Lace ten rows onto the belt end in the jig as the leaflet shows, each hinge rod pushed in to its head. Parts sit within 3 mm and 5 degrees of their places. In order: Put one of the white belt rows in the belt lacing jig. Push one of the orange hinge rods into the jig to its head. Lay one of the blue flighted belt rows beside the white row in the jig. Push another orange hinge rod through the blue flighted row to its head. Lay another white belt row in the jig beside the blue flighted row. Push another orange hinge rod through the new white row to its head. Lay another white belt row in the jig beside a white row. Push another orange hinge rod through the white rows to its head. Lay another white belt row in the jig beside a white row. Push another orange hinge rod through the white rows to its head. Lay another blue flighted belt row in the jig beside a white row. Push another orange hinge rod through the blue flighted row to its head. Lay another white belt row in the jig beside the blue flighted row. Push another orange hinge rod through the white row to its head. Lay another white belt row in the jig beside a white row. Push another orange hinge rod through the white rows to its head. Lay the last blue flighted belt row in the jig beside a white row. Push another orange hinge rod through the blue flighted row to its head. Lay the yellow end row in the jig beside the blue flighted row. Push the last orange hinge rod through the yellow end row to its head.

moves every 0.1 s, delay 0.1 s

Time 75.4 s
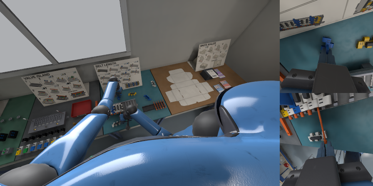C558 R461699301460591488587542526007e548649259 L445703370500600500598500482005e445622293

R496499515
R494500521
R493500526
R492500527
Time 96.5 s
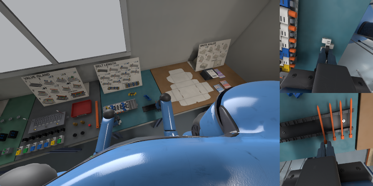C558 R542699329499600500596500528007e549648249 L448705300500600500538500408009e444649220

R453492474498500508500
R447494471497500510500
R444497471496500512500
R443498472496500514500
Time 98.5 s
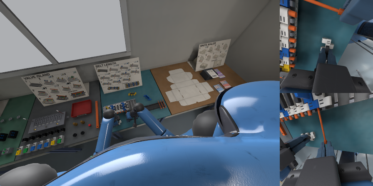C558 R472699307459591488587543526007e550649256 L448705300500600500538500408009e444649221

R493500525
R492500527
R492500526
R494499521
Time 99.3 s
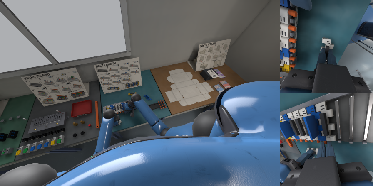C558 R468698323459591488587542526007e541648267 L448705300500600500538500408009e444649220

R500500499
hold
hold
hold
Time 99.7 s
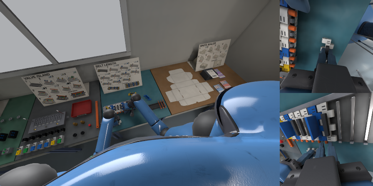C558 R467698323459590488587543526015e541648268 L449705300500600500538500408009e444649221

hold
hold
hold
hold
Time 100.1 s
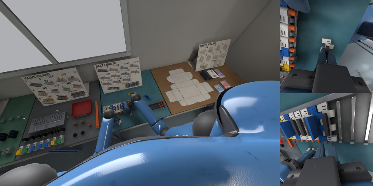C558 R467698323459590488586543526014e541648268 L449705300500600500538500408009e444649221

R504500495
R505500491500501499486
R504500493
R502500496
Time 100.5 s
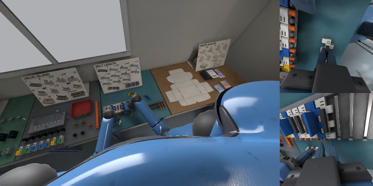C558 R468698321459591489587542526015e542649265 L448705300500600500538500408009e444649220

hold
hold
hold
hold
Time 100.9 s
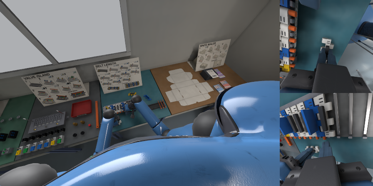C558 R469698320460591489587542526000e543649265 L449705300500600500538500408009e444649221

hold
hold
R499499503
R498499506
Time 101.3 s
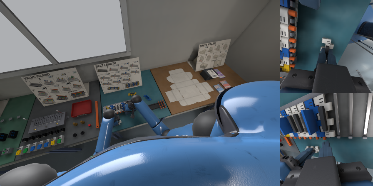C558 R468698320460591489587542526000e543649265 L448705300500600500538500408009e444649221

R498500506
hold
hold
hold
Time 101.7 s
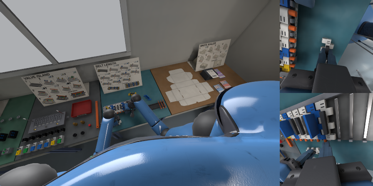C558 R468698322460591488587542526000e542648267 L448705300500600500538500408009e444649221

hold
hold
hold
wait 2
R505495497500500500514 L502490501500498500500
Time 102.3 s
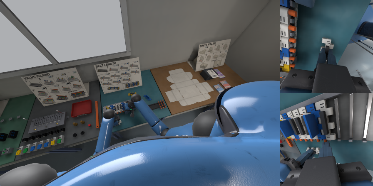C558 R468698322460591488587542526000e542648267 L448705300500600500538500408009e444649221

R513491493 L506480504500494500500
R528491495500500498500 L517474512500483500500
R542493500501500495500 L527473520500472500500
R551496504502500493500 L529477525500467500500
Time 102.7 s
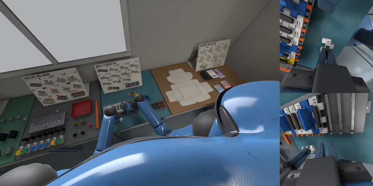C558 R477695321462592489588540526014e545649263 L454696304500600500555500417009e444649224

R556498507502500491500 L527484526500465499500
R558500510503500490500 L524488526500464499500
R558501511503500489500 L521491527500463500500
R558501511503500487500 L520493529500463500500
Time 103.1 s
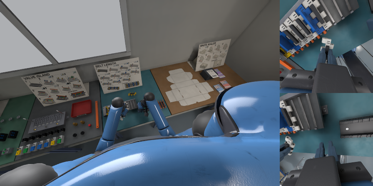C558 R501694324474596493592527527014e549649257 L465689315500600500590500457009e446648238

R558501511503500487500 L518496532500464500500
R559501512503499488500 L515500538501465500500
R558502512503499489500 L511503542501467499500
R555502512503500491500 L506504535500477499500
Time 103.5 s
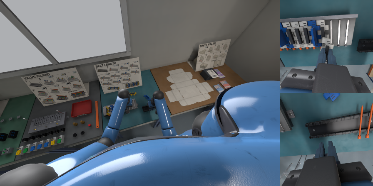C558 R527694330490600497595510529014e549649254 L472688331499600500599501511009e451645254

R549501511502500492500 L501504525500487500500
R537500507 L499503513501494500500
R524500504501500497500
R512500502
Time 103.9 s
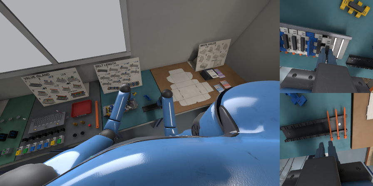C558 R547695334499600500596501529014e548649255 L473690340500600500596500529009e453642263

hold
hold
hold
hold
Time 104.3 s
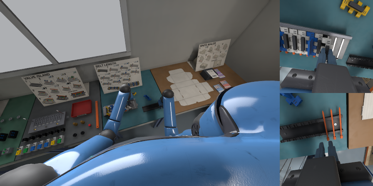C558 R548695334500600500596500529014e548649255 L473690340500600500596500528009e453642264

hold
R504509496 L500506500
R507518493 L499512501499500500500
R506519495 L499513501
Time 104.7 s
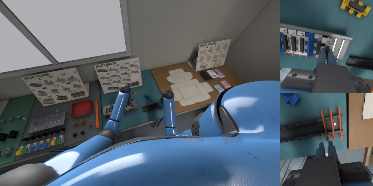C558 R549699333500600500596500529014e548649253 L473693341500600499596500528009e453641264

R503516498 L500510501
R501509500 L500507500
R500503500
L500501499
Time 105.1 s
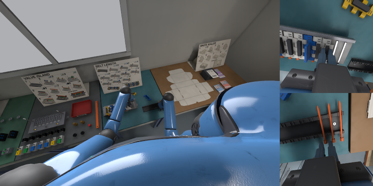C558 R550704332500600500596500529014e547649252 L473696341500600499596500528009e453641264

hold
hold
R500500500500500500486 L500500500500500500510
L500500500500500500506
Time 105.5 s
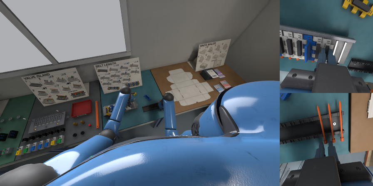C558 R550704332500600500596500529014e547649252 L473696341500600499596500528009e453642264

hold
hold
hold
hold
R497492498 L499492501
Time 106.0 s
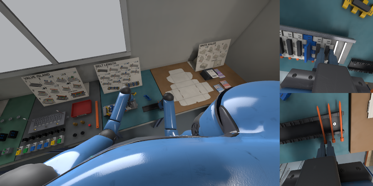C558 R550704332500600500596500529007e547649252 L473696341500600499596500528015e453642264

R492485496 L496486504502501500500
R479486488499500502500 L485487515506503500500
R465490480498500505500 L474492526512504501500
R454494475498500508500 L465496536520507503500
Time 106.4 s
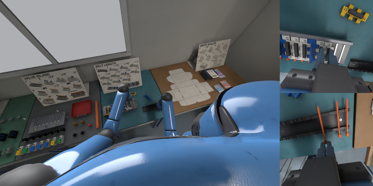C558 R543699328498600499596502528007e548649250 L468692346500600506597498526015e452641264

R447497472497500510500 L460498541525510504500
R444499471496500512500 L460498542525510505500
R443499471496501513500 L463498538523508505500
R443500473496501514500 L472499528515505504500
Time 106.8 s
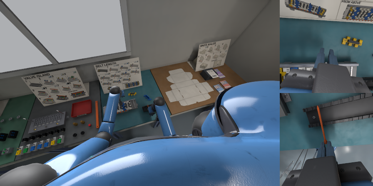C558 R520697316484599495595517528007e552648244 L452691363497592540599498512015e447643261

R443501474496500514500 L482500518508503502500
R442502476497500513500 L491500509504501501500
R443502479497500511500
R450501486497500508500 L500500500
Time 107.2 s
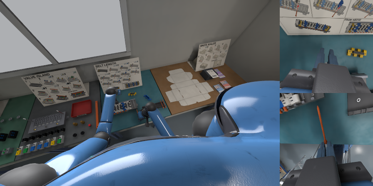C558 R495698305466594490590535526007e557647243 L444691370496587550600500508015e445643261

R459501494498500506500
R475501503
R489500509
R496500510
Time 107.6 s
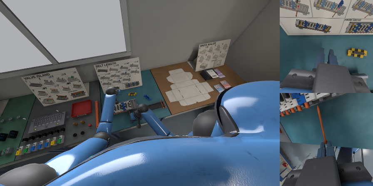C558 R480698304460591488587542525007e555648250 L444691370496587550600500508015e445643261

R497500509
hold
hold
hold
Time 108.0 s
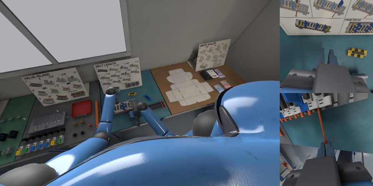C558 R479698306460591488587542525007e554648252 L444691370496587550600500508015e445643261

hold
R498499508
R496499516
R494500521
R493500525
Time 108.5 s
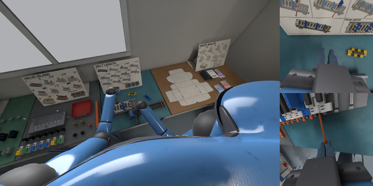C558 R478698310460591488587542525007e551649254 L444691370496587550600500508015e445643261

R492500527
R492499526
R494499521
R496500514
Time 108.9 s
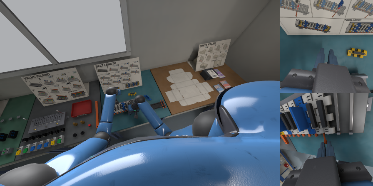C558 R475698321460591488587542525007e545649263 L444691370496587550600500508015e445643261

R498500508
R499499504500500501510
R500499501500500501508
R500499501501501500500
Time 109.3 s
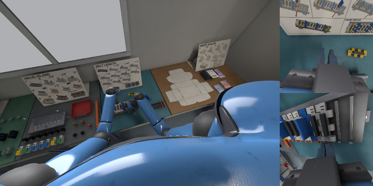C558 R474699325460591487587542525007e542649267 L444691370496587550600500508015e445643261

hold
L500500500
R502501500500500500500
hold
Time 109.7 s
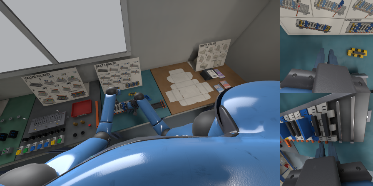C558 R473698325459591488587542525014e543649267 L445691370496587550600500508015e445643261

hold
hold
R505495497500500499516
R510488496501499499500
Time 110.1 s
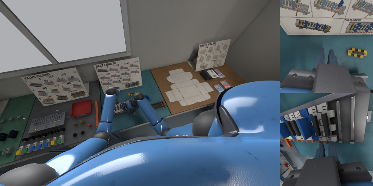C558 R473698325459590488587543525014e543649266 L445691370496587550600500508015e445643261

R516480502502498498500
R523477512503495496500
R531483525505491492500
R537492536507488490500
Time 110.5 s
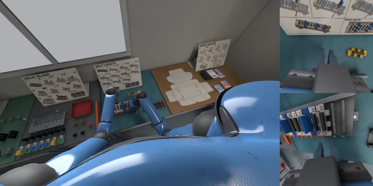C558 R482689328464593490587537532030e542648268 L444690370496587550600500508015e445643261

R540500541508485488500
R541505542508484487500
R541507543507484486500
R541509542506484487500
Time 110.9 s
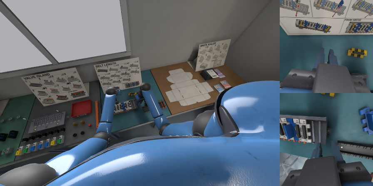C558 R497689344480598494583520552030e541647275 L445691370496587550600500508015e445643260

R538509540505486489500
R533509536504490491500
R525506527503494494500
R517503518502496496500
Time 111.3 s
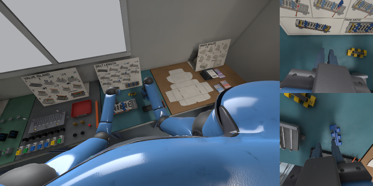C558 R515694363498600499572502569030e539644288 L444691370496587550600500508015e445643260

R508502509
R502500502
hold
hold
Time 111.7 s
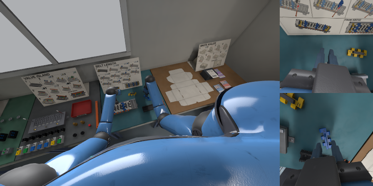C558 R518694366500600500571500571030e539643289 L444691370496587550600500508015e445643261

hold
hold
R500506500
R500512500
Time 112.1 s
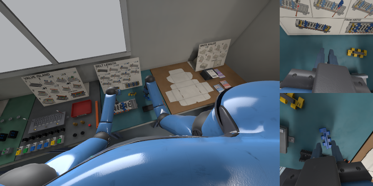C558 R518695366500600501571499571030e539643289 L444691370496587550600500508015e445643260

R499514500
R499514500
R500513500
R501511499
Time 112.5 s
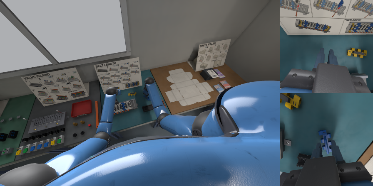C558 R517701366500600500571500571030e539643289 L444691370496587550600500508015e445643261

R500506500
R500502500
hold
R500500499500501500470
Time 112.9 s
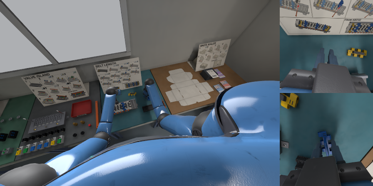C558 R518704366500600500571500571030e539643289 L444691370496587550600500508015e445643261

hold
R500499500
hold
hold
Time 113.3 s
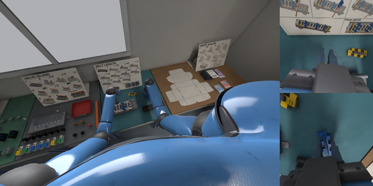C558 R518703366500600500571500570020e539644289 L444691370496587550600500508015e445643261

hold
hold
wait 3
R497491498
R492481495500502500500
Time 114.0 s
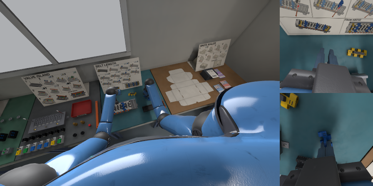C558 R518703366500600500571500570005e539643289 L444691370496587550600500508015e445643261

R477476486499508500500
R462476477499514500500
R452479472500519500500
R448484469500522500500
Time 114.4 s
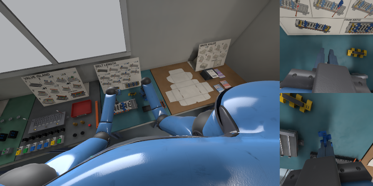C558 R505693359500600500581499558005e535644285 L444691370496587550600500508015e445643260

R448488468500522501500
R451492470499519501500
R462497477499512501500
R475500485500506500500
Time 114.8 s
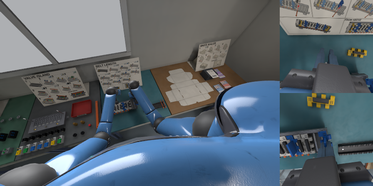C558 R485688347500600501594500534005e531644282 L444691370496587550600500508015e445643261

R488501493
hold
R500500500
hold
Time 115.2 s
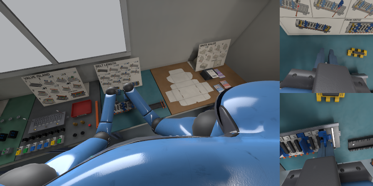C558 R479688342500600500596499529005e529644282 L444691370496587550600500508015e445643261

R500501500
R500506500499500501500
R500511500
R501512499
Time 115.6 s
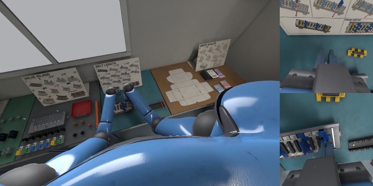C558 R479690343500600500596500529005e529644282 L444691370496587550600500508015e445643261

R501510499
R500507500
R500504500500500500510
R500501500500500500508
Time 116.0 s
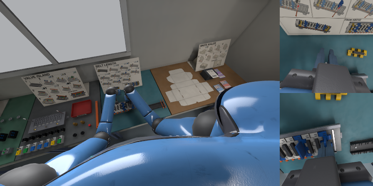C558 R479695342500600499596501529005e529644281 L444691370496587550600500508015e445643261

hold
hold
hold
hold
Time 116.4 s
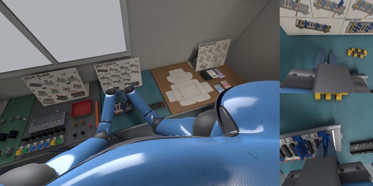C558 R479695343500600499596501529013e529644281 L444691370496587550600500508015e445643261

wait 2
R500492499
R500483499
R503476500
R509474499
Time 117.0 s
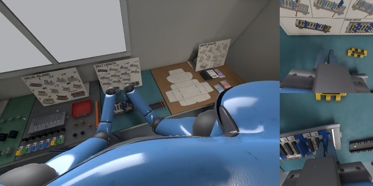C558 R479691342499600500596501529013e529644281 L444691370496587550600500508015e445643261

R524483498
R538494496
R548501495
R554505494
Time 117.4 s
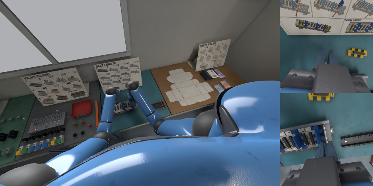C558 R491684341499600500596501529013e537647276 L445691370496587550600500508015e445643260

R556508494
R555508495
R555508495
R555508494
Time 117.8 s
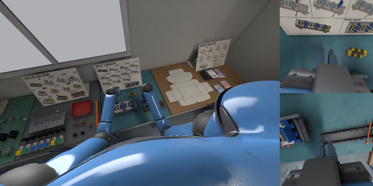C558 R516687339499600499596501529013e545649266 L444691370496587550600500508015e445643261

R555509494
R555509494501500498500
R553509495
R547510495500500499500
